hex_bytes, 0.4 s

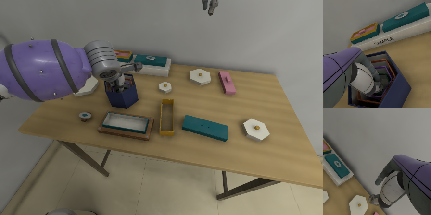R 134 130 477, 0 100 1, -16 -1 99, 15, tips 15 26 124, 15 67 125, 6 44 74, -10 40 66. L -158 382 398, 0 100 0, 32 0 -95, 0, tips 15 -36 124, 16 -57 126, 7 -44 75, -10 -40 67. Base. Camera 1283, 0 78 63, 100 0 0

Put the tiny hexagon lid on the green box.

800800800800800800D8E8008008008008008008008008008008008008017FF67D800800800FFF800800800800800800800800800800800800800800800
